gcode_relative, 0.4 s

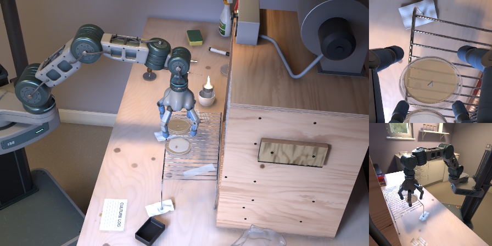R 518 460 147, 1 0 -100, 98 22 1, 112, tips 0 -65 158, 65 0 158, 0 66 158, -65 0 158. Camera 1534 -392 1302, -57 49 -66, 63 77 3

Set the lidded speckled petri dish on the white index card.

G91 G1 X0.0 Y0.0 Z0.0 A0.0 B0.0 C0.0 S98.3
M100 (thumb) 0.0 10.2 0.0
M100 (index) -9.5 0.0 0.0
M100 (middle) 0.0 -11.3 -0.1
M100 (ring) 11.3 0.0 0.0
